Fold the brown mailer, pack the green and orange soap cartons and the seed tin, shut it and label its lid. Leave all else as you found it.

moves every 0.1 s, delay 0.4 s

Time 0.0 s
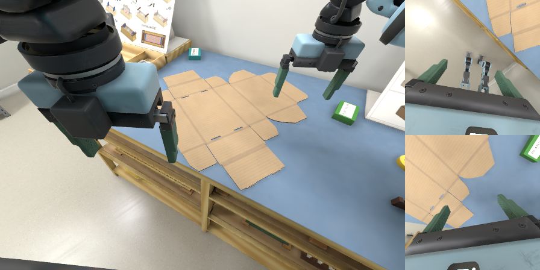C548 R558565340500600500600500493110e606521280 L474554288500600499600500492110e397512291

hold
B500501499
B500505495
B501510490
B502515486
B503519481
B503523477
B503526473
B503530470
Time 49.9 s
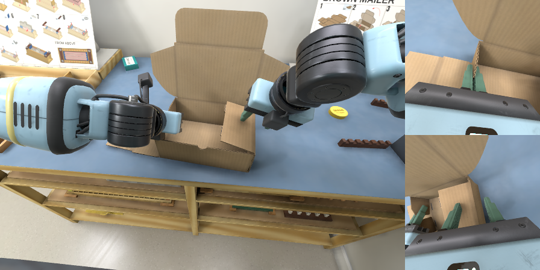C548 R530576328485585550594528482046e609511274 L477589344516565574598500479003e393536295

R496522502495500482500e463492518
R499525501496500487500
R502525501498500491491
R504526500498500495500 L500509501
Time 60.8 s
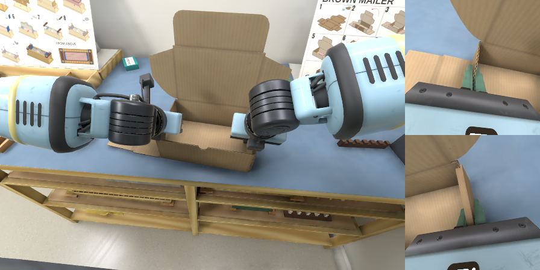C548 R531595328509590543598499481010e594515285 L478590344516567572598499479005e394536296

Re501500500 L492460479500500500496e489477489
L481468491e481481483
L469483502498500499496e471494476
L468496506491502497500e467501473
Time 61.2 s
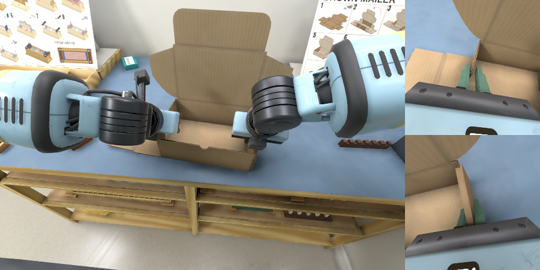C548 R532595328509590542598499481009e595514283 L476584338516568572598499478014e391532292

L473502506483504495500e472501475
L475504505477504493500
L474503504475505492497
L472504504474506492500
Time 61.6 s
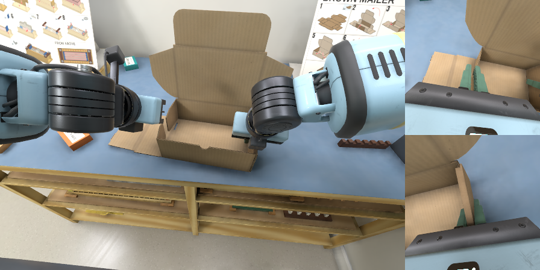C548 R532595328509590542598499481009e595515284 L467573335517569570598498478008e379528283

L472503504473506492500
R501500500500500501500 L473502503473506491500
R501500500501500503500 L473502502473506491500
R500500500502500507500 L470505503476506490500
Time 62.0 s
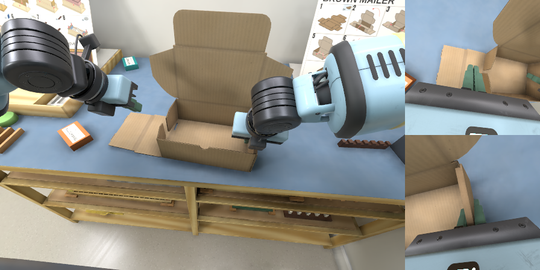C548 R532595328509590542598499481009e595515284 L455574337529586542595480475000e372529275

R500500500502501510500 L467508504480505489500
R501500500502501511500e519506491 L469512505488503489500
R501500500503500511500 L475513505495501491500e495509495
R501500500503500510500 L487511502499500495500
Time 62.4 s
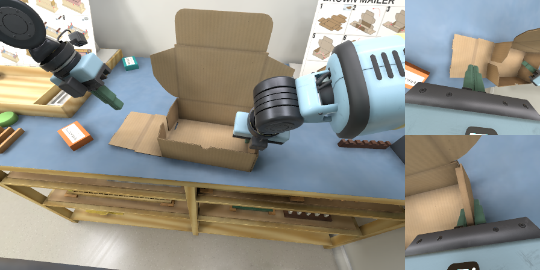C548 R532595328506590543598502481009e598516283 L443574339543590503589458480000e372533276

R501500500502500509500 L501506500
R501500500501500507500 L511504498
R500500500501500505500 L517503497
L522502496
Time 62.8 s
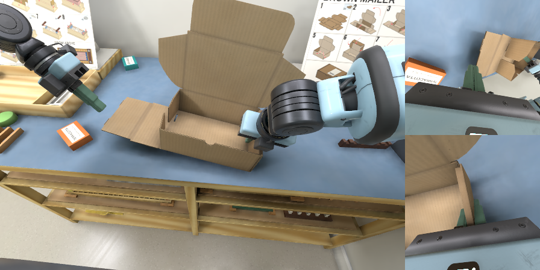C548 R532594328494589545597516481009e604517279 L432578340555583488581444484000e371536276

L523501495
L514501497
L504500499
L500500500
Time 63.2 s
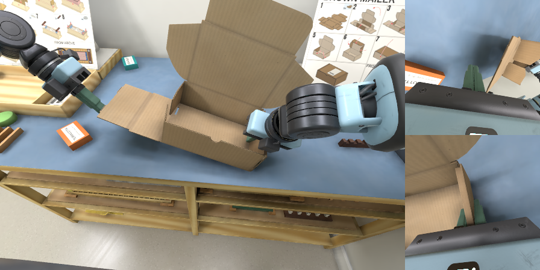C548 R533594328485587547594527481009e610520277 L436580340556582488580443484000e372537277

hold
hold
hold
hold
R500500499
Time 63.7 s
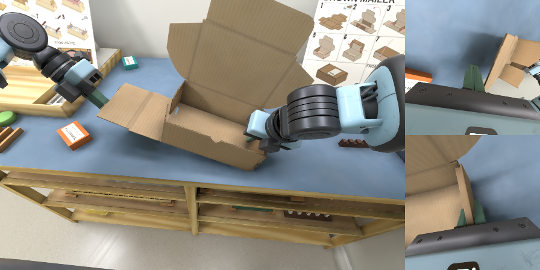C548 R533594328485587547594527481009e610520277 L441580339556582488580443484000e372537277

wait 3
R498501500501500498490 L502499499
R496503500502500496500 L504498499
R497504500501500492500 L506497499
R498505500499500489500e479490511 L508496499
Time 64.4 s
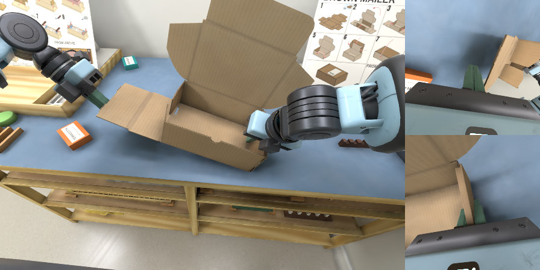C548 R533594327485587547594527481009e610520277 L441580339556582488580443484000e372537277

R498505500499500487500 L509494499500500501500
R499504500500500488500 L512491498500500502500
R500504500500500490500 L517486497501500506500
R500505500500500491500e489498506 L522481496502500510515e513481510
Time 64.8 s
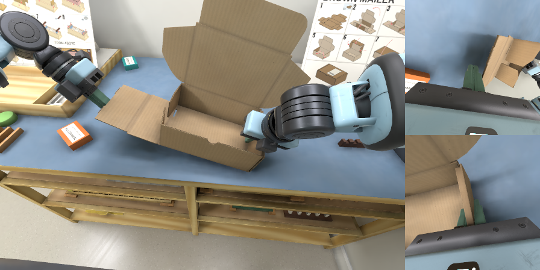C548 R532594328489588546596521482009e606519279 L443579338556582488580443484000e373537278

R500504500501500493500e486497506 L524480495503500513500e518476513
R501504500e490497504 L523482495503500515524e521476514
L522485496503499516500e524477515
R501505501501500498500 L520490497503499515519e525479514
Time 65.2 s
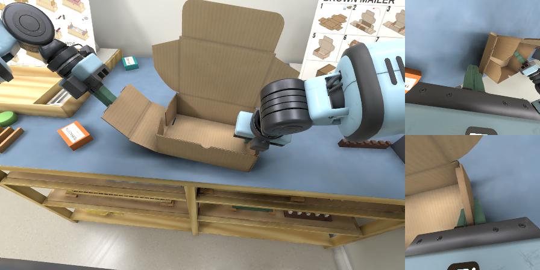C548 R531594328503590543598506481009e599515282 L448576337552584489583446484000e375534280

L519493497503500514500
L518496498503500511505
L520503500509499507500
L522511504515498503500
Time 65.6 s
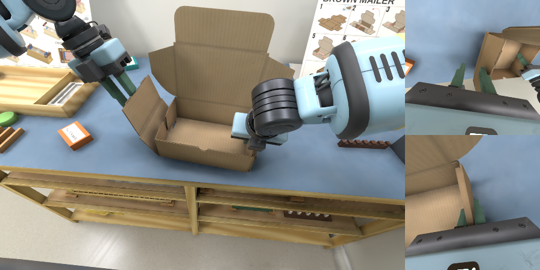C548 R531595328507590543598501481009e595514284 L459568335530595493593469482038e387522288

L520515506519498501500
R501504501503500500500 L516516507519498500500
L513516507516497497500e497502499
L510516508514497493500e494506498
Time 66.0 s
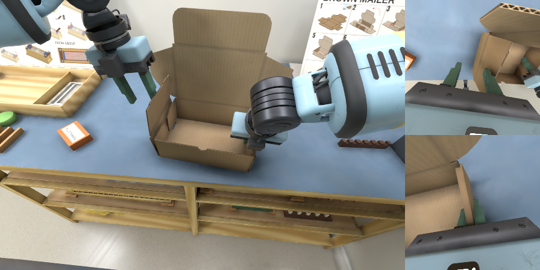C548 R531595328509591542598499481009e594514284 L467567335516599504597485481050e393518291

L508516509512497487500e485515495
L507516508510497483485e480522493
L507510504505498485500e484518494
L507505501501499491495e492509497
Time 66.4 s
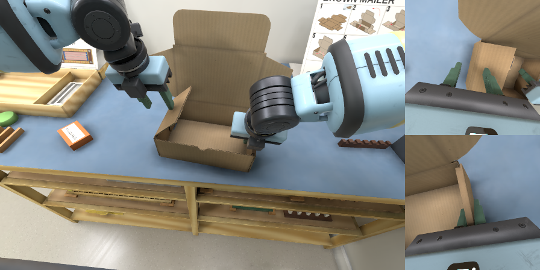C548 R531595328509591541598499480009e594514284 L474573337517595527597488480050e393518291

L506506501501500504500e510496506
L505510501503500516506
L505515500503500519500
L503519500503499517500
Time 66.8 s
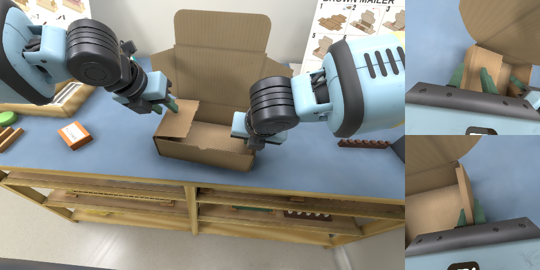C548 R531595328509591541598499480009e594514284 L478578339536584540593469481035e386525288

L500522500502499513500
L498524501501500510492
L495523502
L495521502500500502488e500506502
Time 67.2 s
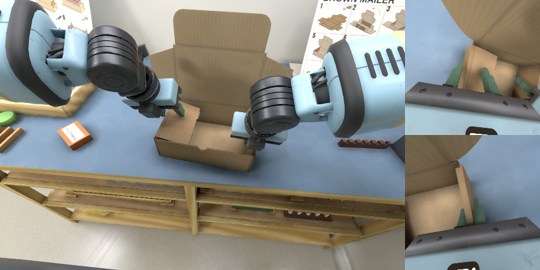C548 R531595328509591541598499480009e594514284 L480582339520588544597488480044e397521294

L493514502
L494509501500500501490
L491509502499499501490
L488509502499499502490
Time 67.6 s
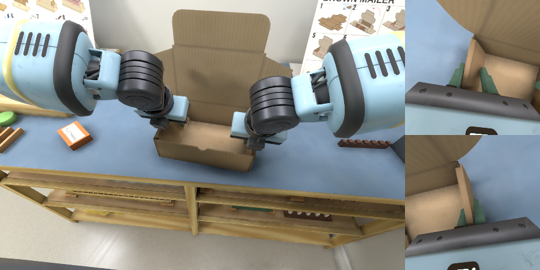C548 R531595328509591541598499481009e594514284 L479591339510589545598499480030e400523296

L488509502499499503490
L489509502499499504490
L490508503499499505490
L491508503499499505491
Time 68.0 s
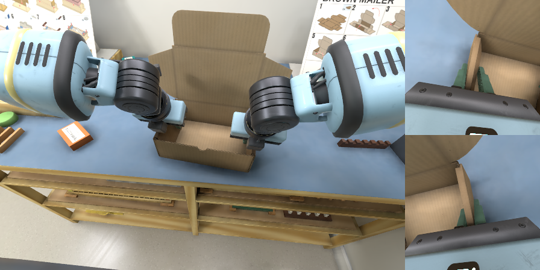C548 R531595328509591541598499480009e594514284 L479591339512588546598497479023e399524296

L493506502499499504494
L494506502499499503495
L494505502499499502495
L494505502499499502495
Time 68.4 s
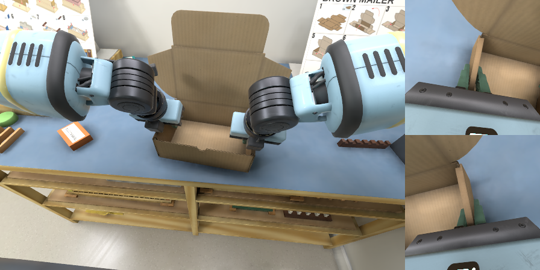C548 R531595328509591541598499481009e594514284 L477591339512588546598497479010e397524295

hold
hold
L495508502499499501507
L495514502
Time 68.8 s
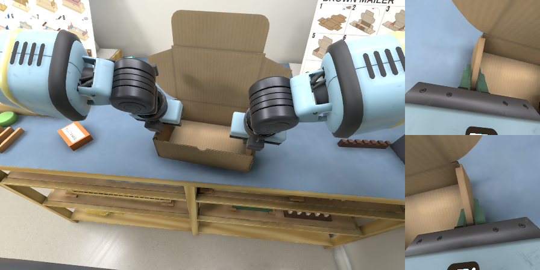C548 R531595328509591541598499481009e594514284 L476591339510588546598499480009e398524295

L495519502499499502507
L495522502499499502507
L495520502
L495517502500499502500
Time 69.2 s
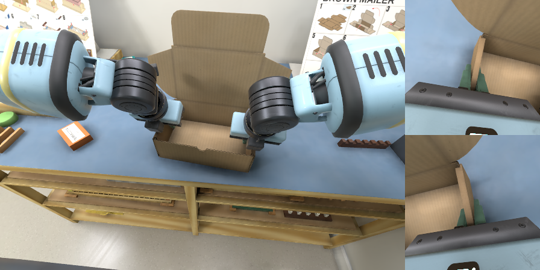C548 R531595328509591541598499481009e594514284 L476592339510588546598500480009e398524295

L495519503
L495520503
L495521503
L495522503
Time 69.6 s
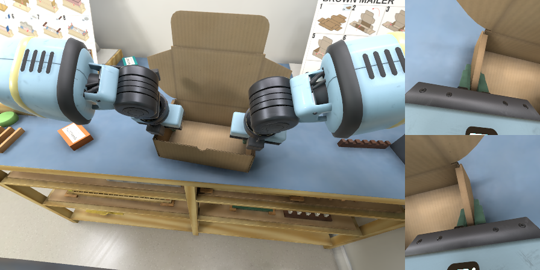C548 R531595328509591541598499481009e594515285 L477595339510589545598500479010e399526296

hold
hold
R500489497502500500514 L495507502500499501510
R498473492500500500517 L495492500498499501516
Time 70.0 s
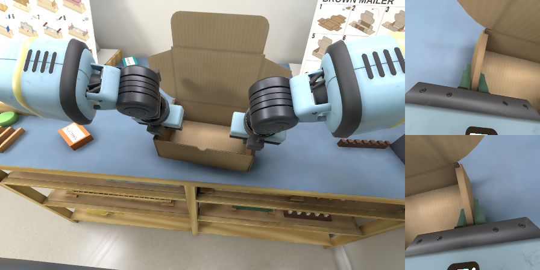C548 R531595328509591541598499481009e594515285 L477595339509589545598500479010e399526297

R497454487e507474485 L495470495500499501500
R500447483501500501506e509470480 L497451488501500500506
R518457484502500500500e523481476 L493446484501501500500e488472485
R540475491502501500507e542504475 L485453486499503501515e483477481
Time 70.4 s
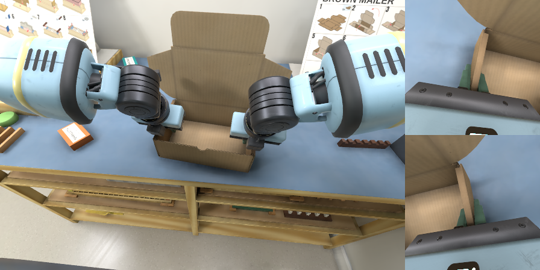C548 R531591326509591541598499480023e595511282 L476595338508590542598501480016e398525296

R555489497503501500500 L469470492497506502500e470491477
R561498499503501499507 L454488496495510502516e459506472
R562500499503502498500e549529464 L445496497495512502500e456514469
R560500501503502499508e544532464 L443498497495512502516e460516466
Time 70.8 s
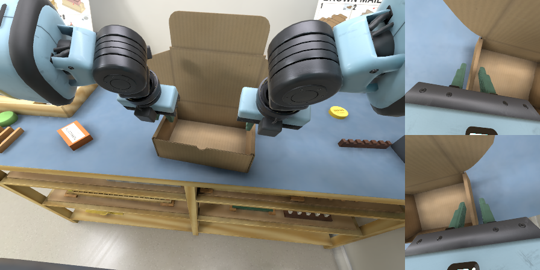C548 R536572320509590543598499480038e606505273 L473575334508590542598501479036e393515290

R552501515503502499500 L445498498494512502500e465514467
R538501531504502499507 L445498498494512502516
R518501547503502499500 L443499498495512503500
R504501558503502499507 L443499498495512503514
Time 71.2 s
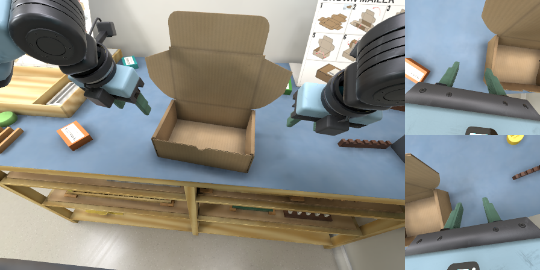C548 R561571320510588546598500478053e627516257 L453569332511593535593502464066e375519276

R497500563504501499500e472495535 L447498499495511502500
R496500564504501499506 L451498498495510502507
R496499563504502499500 L460498498496509502500
R496500562504502499507 L470499498497507502500
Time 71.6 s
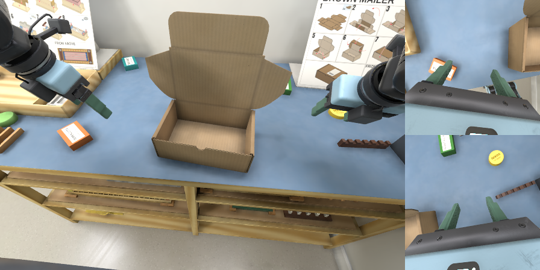C548 R574571335512586550597500476067e626519259 L429568331514596525586501448096e364526263

R496500560504501499500e464506532 L484500499
R496500557503501499503e461507530 L494500500
R496499547503501500500e465508525 Le500497499
R497500535503501500500
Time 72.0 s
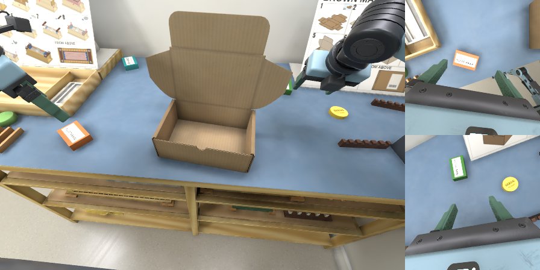C548 R573571362515583554596500474080e613520274 L409567330515597517577499436110e360530256

R498499519
R498500506
hold
hold
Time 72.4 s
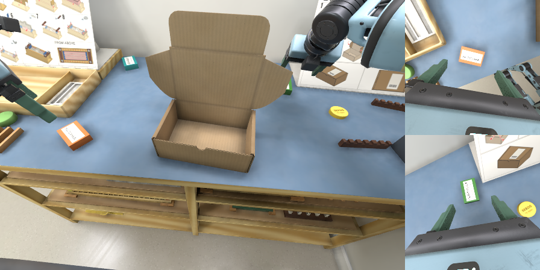C548 R573571384516581557596500472084e598523285 L406567330514598516576500435110e360529256

hold
hold
R501511505500499500500
R502522510
R503534515500499500500
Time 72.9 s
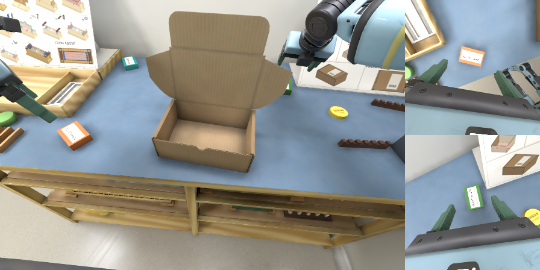C548 R572571387516580558596501472084e597523285 L406567330514598516576500435110e360529256

R503539517500499500500
R503538515500499500500
R503531511e487518508
R502523507
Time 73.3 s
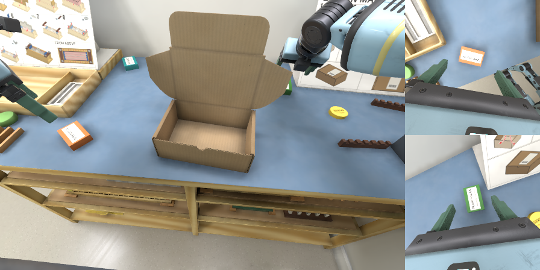C548 R573579391516580558596501473084e594529288 L406567330514598516576500435110e360529256

R501516504500500500470
R501508502
hold
hold
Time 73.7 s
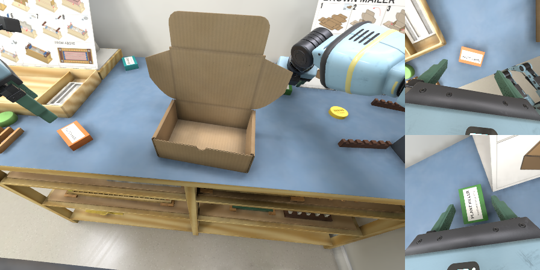C548 R574593396515580558597501474084e589538291 L406567330514598516576500435110e360529256

hold
hold
R500485500
R500468499
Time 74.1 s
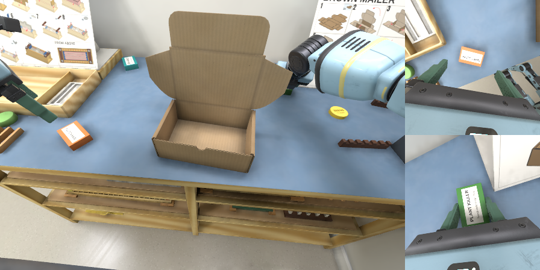C548 R574595397515580558597501474056e588539291 L406567330514598516576500435110e360529256

R498452495
R497448488e513469492
R497455473499500500500e524466484
R498469458497499501500e535470477
R500484447495499501500
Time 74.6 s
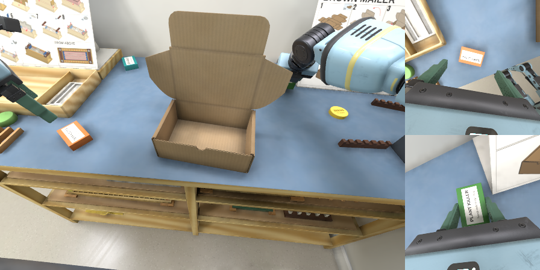C548 R574586396515580558597501474056e589536291 L406567330514598516576500435110e360529256

R501493442494499502500
R501498440494499502500e537490470
R501498439494499502500e533490469
R500498439494499501500e530493469
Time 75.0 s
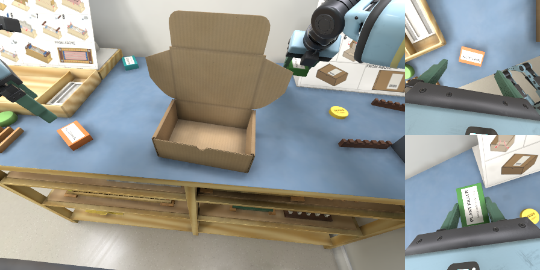C548 R573568379514582555597500475056e603521281 L406567330514598516576500435110e360529256

R500499439493499501500e527497470
R501498439493499502500e525497469
R500499439493499502500
R494498442494499502500
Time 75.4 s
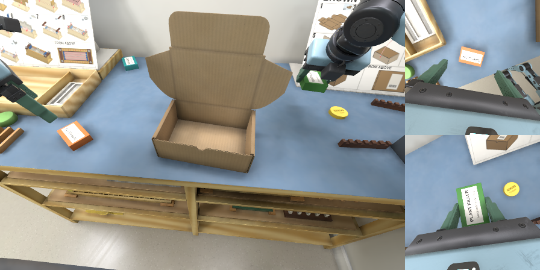C548 R574567353512586549597500476056e618517268 L406567330514598516576499435110e360529256

R484498448493499502500
R466499469493499501500e490488508
R448500490493499501500e471481530
R439501501493499502500e461482539
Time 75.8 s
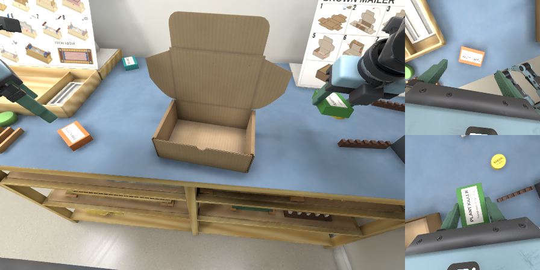C548 R574567331509590542597500478056e626517258 L406567330514598516576500435110e360529256

R438501502494499502500e457487539
R439500501494499502500e454489536
R440500501494499502500e453492533
R443502504496499501500e453495529 L500500500
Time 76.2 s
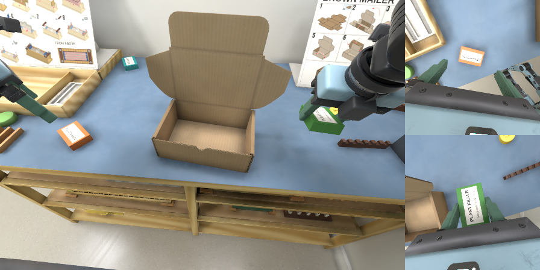C548 R558566320507594534598500479056e623512260 L406567330514598516576500435110e360529256

R448504508497500501500e455498524
R459506509e462500518
R470505509
R484503505
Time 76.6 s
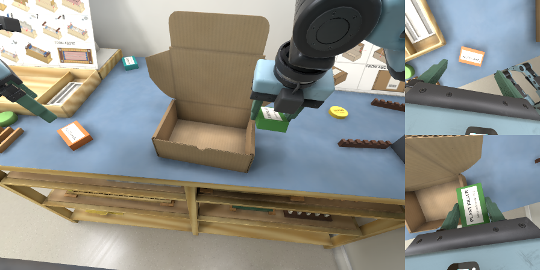C548 R532566320505597525598500480056e603508276 L406567330514598516576500435110e360529256

hold
hold
hold
R500515500
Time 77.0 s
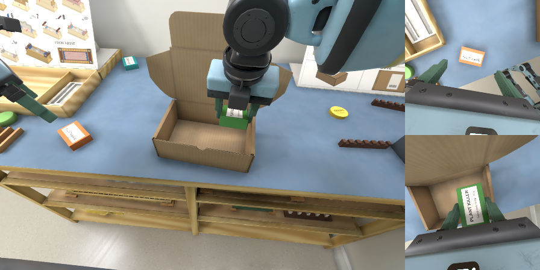C548 R515569324505597523598500480056e586507284 L407567330514598516576500435110e360529256

R499531500
R499541499
R500542499e498519508
R500535499e497514506
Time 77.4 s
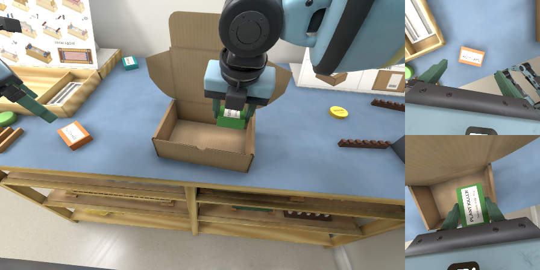C548 R515569324504597524598501480056e585507285 L407567330514598516576500435110e360529256

R500525500
R500516500
R500511500
R500509500
